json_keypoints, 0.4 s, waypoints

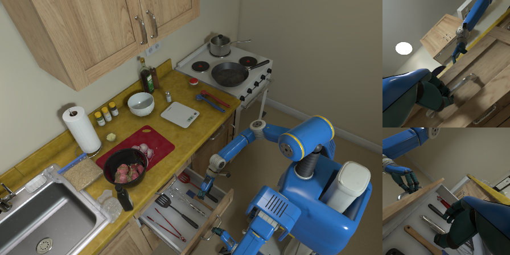R 456 185 118, 0 17 -98, 1 98 17, 40, tips 15 19 125, 21 74 125, 4 74 125. L 308 293 32, 90 1 -43, -43 -1 -90, 0, tips 16 -43 123, 21 -50 125, 5 -47 122. Base. Camera 0 738 1513, 46 -49 -74, -77 -64 -6
{"right": {"points": [455.3, 163.7, 236.1, 455.3, 155.2, 112.7, 455.9, 214.1, 123.2], "thumb": [15.0, 19.3, 124.5], "index": [20.9, 73.9, 125.1], "middle": [3.7, 74.3, 125.4]}, "left": {"points": [199.6, 291.8, 84.1, 303.4, 292.4, 23.2, 312.1, 292.7, 41.2], "thumb": [15.7, -42.5, 123.3], "index": [21.2, -50.2, 125.3], "middle": [5.5, -46.8, 122.1]}, "base": [0.0, 0.0, 0.000]}

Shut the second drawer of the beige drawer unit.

{"right": {"points": [431.4, 102.5, 321.8, 430.4, 94.9, 195.2, 443.1, 173.1, 217.0], "thumb": [15.1, 4.7, 124.5], "index": [21.0, 88.8, 125.1], "middle": [3.7, 89.2, 125.4]}, "left": {"points": [198.7, 293.1, 83.0, 302.4, 294.1, 21.8, 311.1, 294.3, 39.8], "thumb": [20.8, -72.3, 107.5], "index": [18.4, -22.1, 108.7], "middle": [5.2, -41.9, 119.2]}}
